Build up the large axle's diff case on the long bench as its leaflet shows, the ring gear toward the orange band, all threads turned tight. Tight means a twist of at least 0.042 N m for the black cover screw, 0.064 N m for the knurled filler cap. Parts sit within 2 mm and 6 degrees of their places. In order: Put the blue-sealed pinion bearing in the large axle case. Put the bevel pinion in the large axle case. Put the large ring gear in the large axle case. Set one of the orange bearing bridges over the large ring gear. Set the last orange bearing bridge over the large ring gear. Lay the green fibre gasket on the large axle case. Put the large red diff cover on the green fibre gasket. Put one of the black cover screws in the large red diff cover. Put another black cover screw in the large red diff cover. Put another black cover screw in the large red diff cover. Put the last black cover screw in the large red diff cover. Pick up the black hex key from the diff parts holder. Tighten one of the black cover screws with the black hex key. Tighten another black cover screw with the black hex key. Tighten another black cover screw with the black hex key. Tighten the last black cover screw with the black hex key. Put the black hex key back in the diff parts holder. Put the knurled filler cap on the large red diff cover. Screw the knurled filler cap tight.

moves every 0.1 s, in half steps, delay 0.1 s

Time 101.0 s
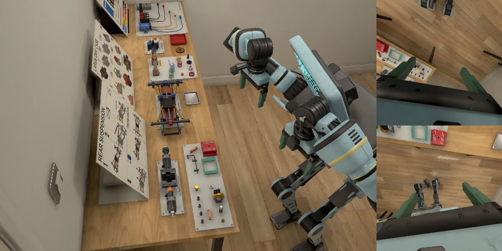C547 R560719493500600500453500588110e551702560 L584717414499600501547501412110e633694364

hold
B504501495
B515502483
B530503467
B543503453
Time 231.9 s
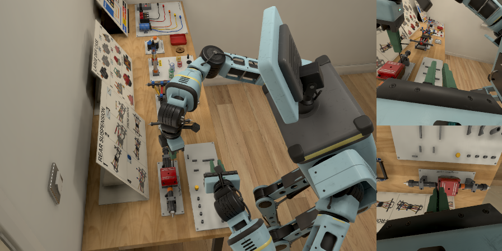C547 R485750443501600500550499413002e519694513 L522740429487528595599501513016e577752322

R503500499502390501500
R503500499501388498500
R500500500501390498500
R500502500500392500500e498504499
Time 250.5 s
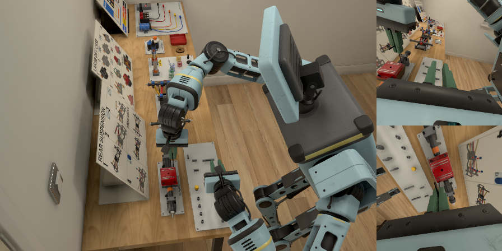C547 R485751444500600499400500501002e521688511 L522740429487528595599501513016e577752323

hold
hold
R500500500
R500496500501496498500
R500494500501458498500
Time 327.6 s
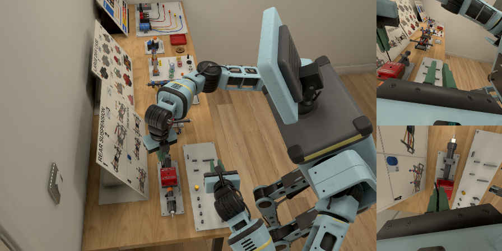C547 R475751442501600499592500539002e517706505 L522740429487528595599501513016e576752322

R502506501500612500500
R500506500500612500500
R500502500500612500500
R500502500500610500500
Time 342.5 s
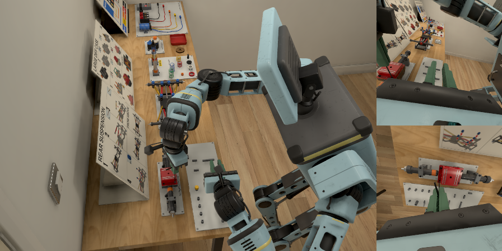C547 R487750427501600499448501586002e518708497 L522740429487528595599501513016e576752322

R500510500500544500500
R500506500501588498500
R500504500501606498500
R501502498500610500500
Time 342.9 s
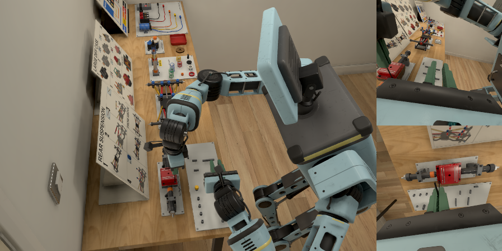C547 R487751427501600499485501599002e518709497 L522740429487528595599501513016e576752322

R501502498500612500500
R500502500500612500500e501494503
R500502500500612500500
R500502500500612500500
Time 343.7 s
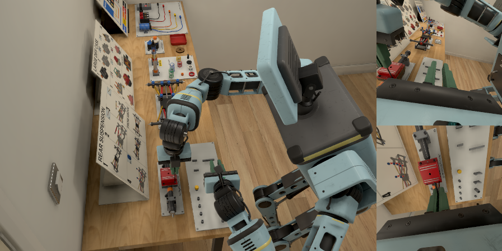C547 R487751427501600500600499504002e518707496 L522740429487528595599501513016e576752322

R500500500500610500500
R500500500500610500500e499492502
R500500500500610500500
R499500502500610500500
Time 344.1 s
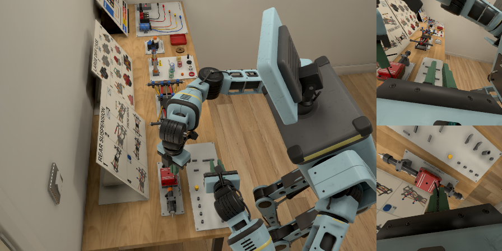C547 R487751427501600500570499429002e519706496 L522740429487528595599501513016e576752322

R499500502500608500500
R499500502500610500500
R500500500500610500500
R500500500500610500500
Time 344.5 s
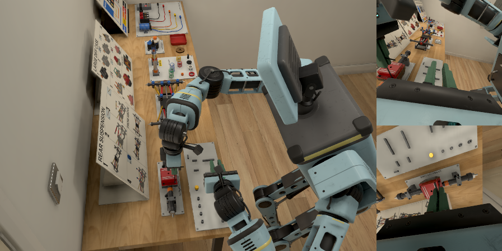C547 R487751427501600499495499400002e519705497 L522740429487528595599501513016e576752322

R500500500500608500500e502490501
R499500502500610500500
R499500502500610500500
R500500500500610500500
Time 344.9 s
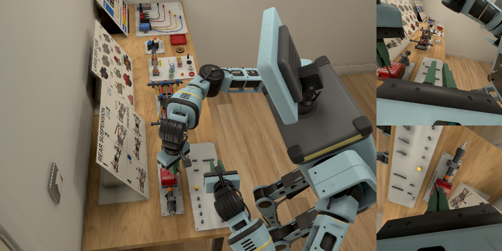C547 R487751427501600499423500437002e519703497 L522740429487528595599501513016e576752322

R500500500500610500500
R500500500500602500500
R500500500500564500500
hold
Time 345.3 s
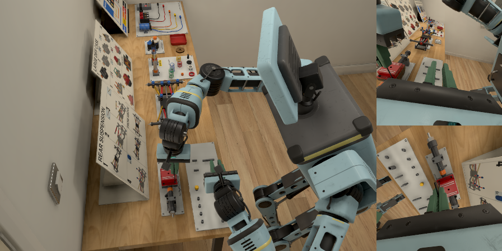C547 R487751427501600499400501508002e519702497 L522740429487528595599501513016e576752322

hold
hold
R500496500
R500492500500494500500
R500490500500456500500
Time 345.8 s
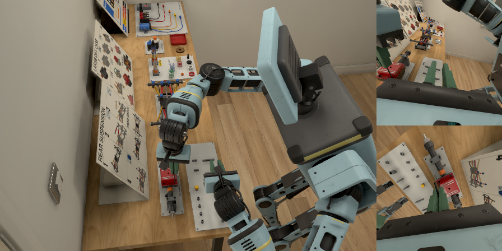C547 R487751427501600499401501511002e519702497 L522740429487528595599501513016e576752322

R500492500500412500500
R500498500502392501500
R500502500500392500500
R500502500500392500500
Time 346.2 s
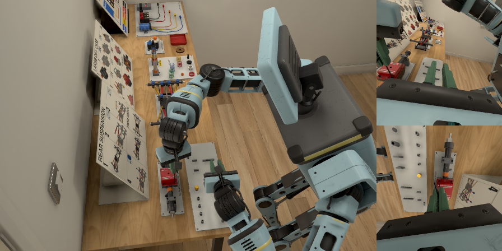C547 R487749427501600500414501449002e519702497 L522740429487528595599501513016e576752322

R498500499500390500500
R501500498500390500500
R501500498500390500500
R500500500500390500500
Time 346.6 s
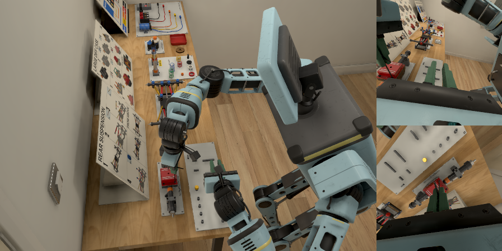C547 R487750427501600500479500402002e519704496 L522740429487528595599501513016e576752322

R500500500500390500500
R501500498500390500500
R501500498500390500500
R500500500500390500500
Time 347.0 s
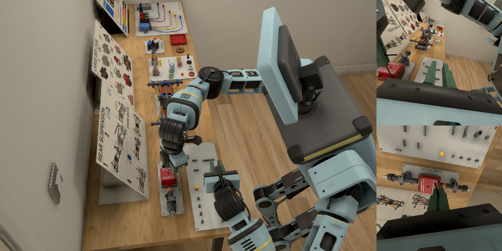C547 R487750427501600500558499419002e519705496 L522740429487528595599501513016e576752322

R500500500500390500500
R500500500500390500500
R503500499500390500500
R503500499500390500500
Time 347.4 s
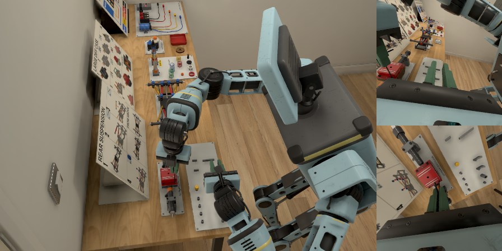C547 R487750427501600500599499489002e519706496 L522740429487528595599501513016e576752322

R500500500500390500500
R499500502500390500500
R499500502500390500500
R500500500501390498500
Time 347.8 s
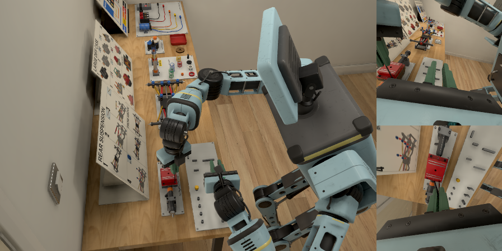C547 R487750427501600499575500566002e518707496 L522740429487528595599501513016e576752322

R502500501501390498500
R502500501500390500500
R500500500500390500500
R500500500500390500500
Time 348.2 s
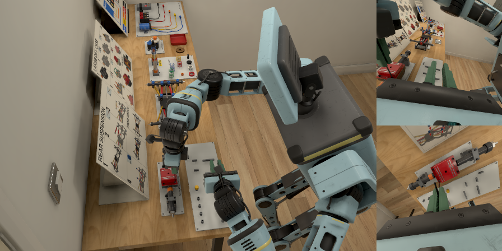C547 R488749427501600499502501600002e518708496 L522740429487528595599501513016e576752322

R500502500500396500500
R499508502500436500500
R500512500500486500500
R500508500500542500500
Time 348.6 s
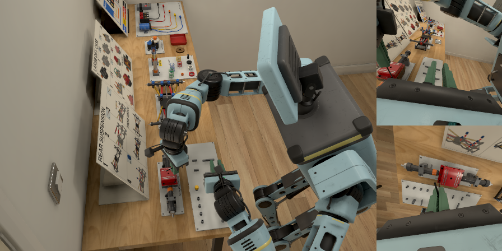C547 R488750427501600499446501584002e518709496 L522740429487528595599501513016e576752322

R500508500500588500500
R500508500500608500500
R498508499500612500500
R498506499501612498500
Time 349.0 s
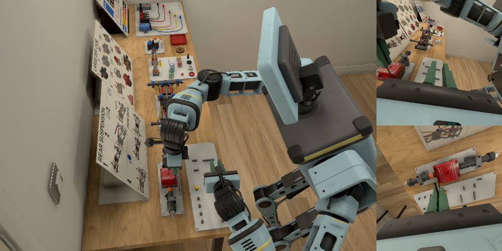C547 R488750427501600499506501600002e518709497 L522740429487528595599501513016e576752322

R498506499501614498500e502492501
R500506500502612501500
R500506500502614501500
R500506500500612500500
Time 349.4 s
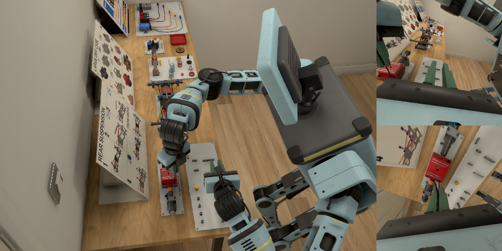C547 R488750427501600500578500563002e518707496 L522740429487528595599501513016e576753322

R500506500500612500500
R500506500500612500500
R500506500501612498500
R500506500501612498500
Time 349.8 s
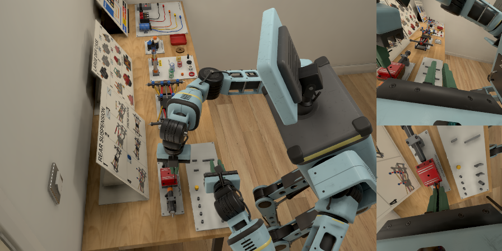C547 R487750427500600499599499485002e519706496 L522740429487528595599501513016e576753322

R500506500500612500500
R499506502500614500500
R499506502500612500500
R500506500501612498500
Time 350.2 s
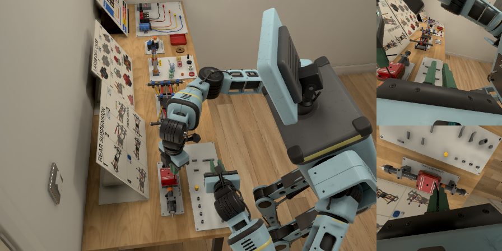C547 R487750427501600499555499417002e519706496 L522740429487528595599501513016e576753322

R500506500501614498500
R502506501500612500500
R502506501500612500500
R500506500500612500500
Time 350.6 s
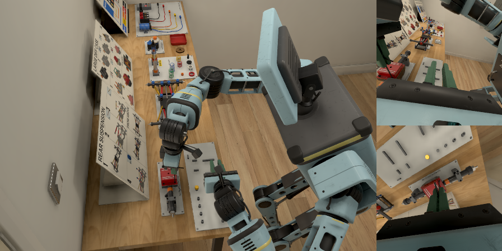C547 R487750427500600500476500403002e519705496 L522740429487528595599501513016e576753322

R500506500500612500500
R500506500500614500500
R500506500498614499500
R500506500498612499500e501488503
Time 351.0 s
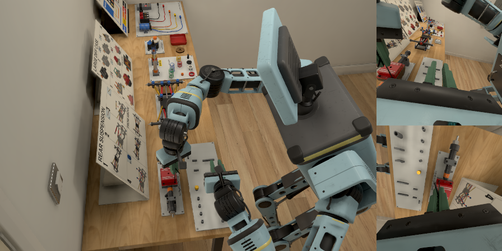C547 R487750427501600500412501453002e519704497 L522740429487528595599501513016e576753322

R500504500500604500500
R500500500500566500500
R500500500500524500500
hold
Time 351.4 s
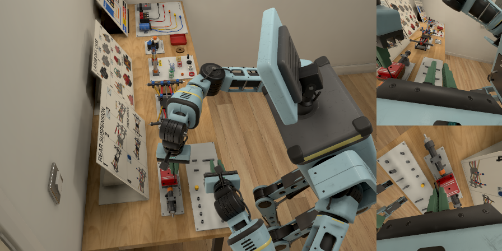C547 R487751427501600499401501511002e519702497 L522740429487528595599501513016e576752322

hold
R500496500
R500492500500492500500
R500490500500454500500
R500492500500414500500
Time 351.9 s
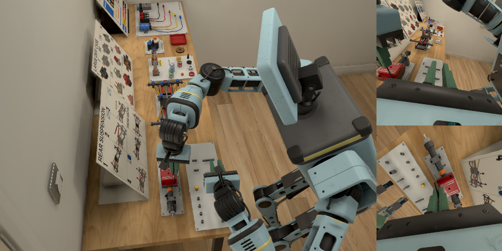C547 R487751427501600499400501510002e519702497 L522740429487528595599501513016e576752322

R500498500502394501500
R500502500502390501500
R500502500500390500500
R500502500500390500500
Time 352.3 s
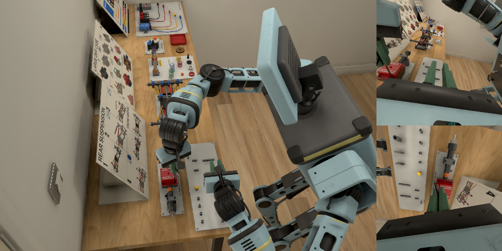C547 R487750427501600500420501441002e519703496 L522740429487528595599501513016e576752322

R498500499500390500500
R501500498500390500500
R501500498500390500500
R500500500500390500500
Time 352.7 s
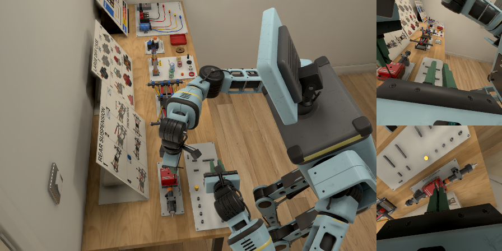C547 R487750427501600500490500401002e519704496 L522740429487528595599501513016e576752322

R500500500500390500500
R501500498500390500500
R501500498500390500500
R500500500500392500500
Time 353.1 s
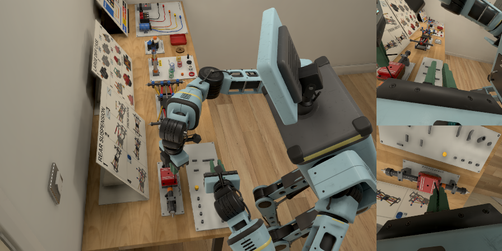C547 R487750427501600500567499426002e519706496 L522740429487528595599501513016e576752322

R500500500500390500500
R502500501500390500500
R502500501500392500500
R500500500500392500500
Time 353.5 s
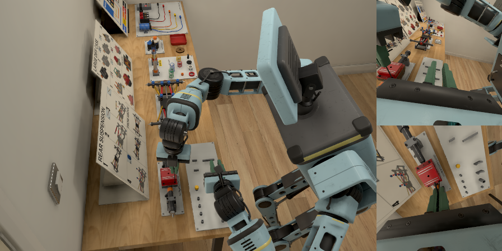C547 R487750427501600499600499500002e518707496 L522740429487528595599501513016e576752322

R500500500501390498500
R500500500502390501500
R500500500500390500500
R502500501500390500500
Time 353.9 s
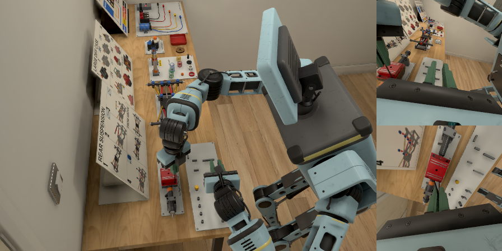C547 R487750427501600500568500573002e518707496 L522740429487528595599501513016e576752322

R502500501500390500500
R500500500500390500500
R499500502500390500500
R499502502502398501500
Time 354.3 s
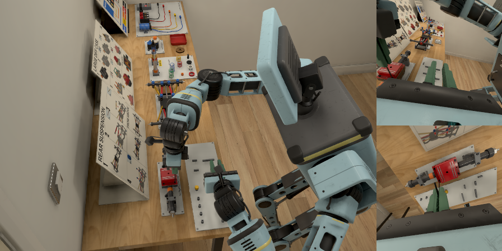C547 R488750427501600499491501600002e518708496 L522740429487528595599501513016e576752322

R499508502502436501500
R500512500500484500500
R501508498500542500500
R501504498501588498500
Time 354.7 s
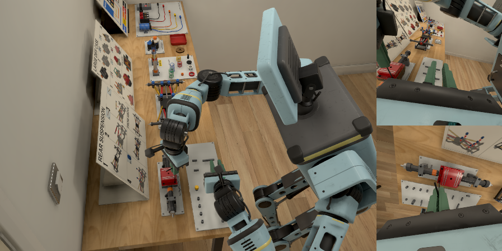C547 R487751427500600499447501585002e518709497 L522740429487528595599501513016e576752322

R501504498500606500500
R500502500500610500500
R500502500498612499500
R500502500498612499500
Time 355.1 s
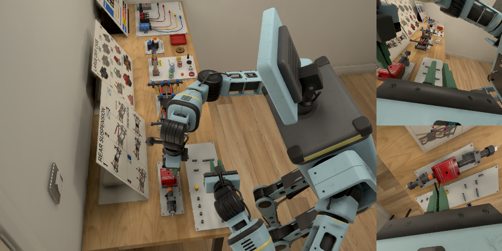C547 R488751427501600500517500599002e518709496 L522740429487528595599501513016e576752322

R500502500500610500500
R501502498500610500500e502488501
R501500498500610500500
R500500500500610500500
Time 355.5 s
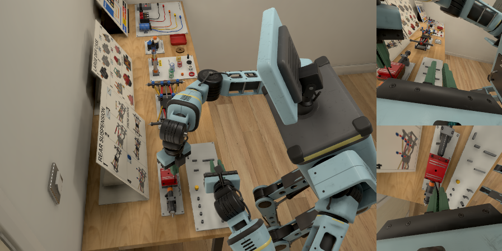C547 R487751427501600500585500553002e518708496 L522740429487528595599501513016e576752322

R500500500500610500500
R500500500500610500500
R500500500500612500500
R500500500500610500500
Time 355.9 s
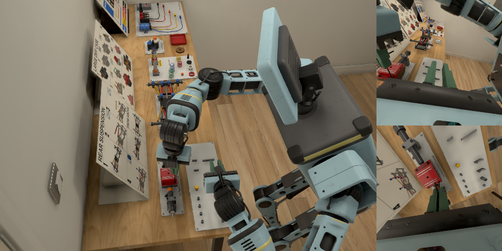C547 R487751427501600500596499474002e518707496 L522740429487528595599501513016e576752322

R500500500500610500500
R499500502500610500500
R499500502500610500500
R499500502500608500500
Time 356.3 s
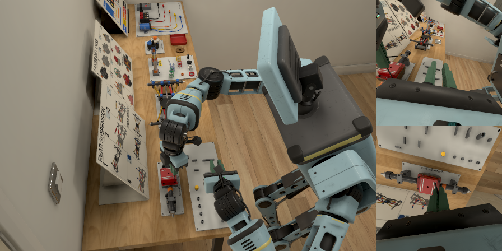C547 R487751427501600500545499411002e519706496 L522740429487528595599501513016e576752322

R500500500500610500500
R500500500500610500500
R500500500500610500500
R499500502500610500500
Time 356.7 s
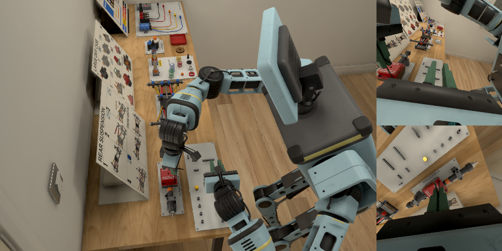C547 R487751427501600500465500406002e519705497 L522740429487528595599501513016e576752322

R499500502500610500500
R500500500500610500500
R502500501500610500500
R502500501500604500500
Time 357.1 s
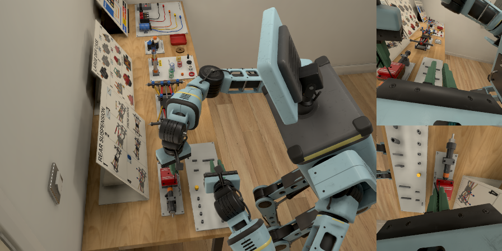C547 R487751427501600499407501463002e519704497 L522740429487528595599501513016e576752322

R500500500500564500500
hold
R500500500500504500500
hold
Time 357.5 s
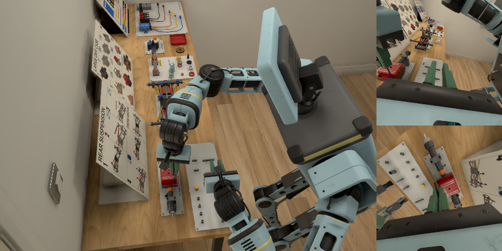C547 R487751427501600499401501511002e519704497 L522740429487528595599501513016e576752322

hold
R500496500
R500492500500492500500
R500490500500454500500
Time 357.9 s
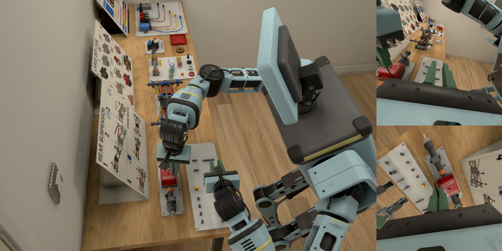C547 R487751427501600499401501511002e519704497 L522740429487528595599501513016e576752322

R500492500500414500500
R500498500502396501500
R500502500502390501500
R500502500500388500500
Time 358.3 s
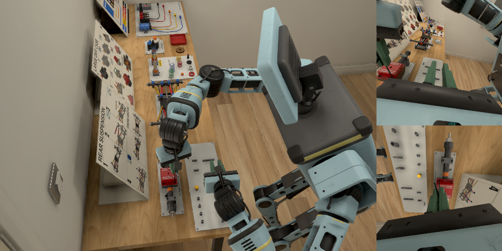C547 R487750427501600500414501450002e519704497 L522740429487528595599501513016e576752322

R498500499500390500500
R498500499500390500500
R501500498500390500500
R501500498500390500500
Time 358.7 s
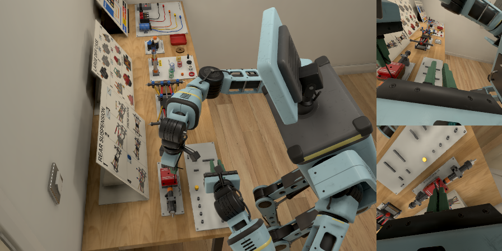C547 R487750427501600500479500402002e519705496 L522740429487528595599501513016e576752322

R501500498500390500500
R500500500500390500500
R500500500500390500500
R501500498500390500500
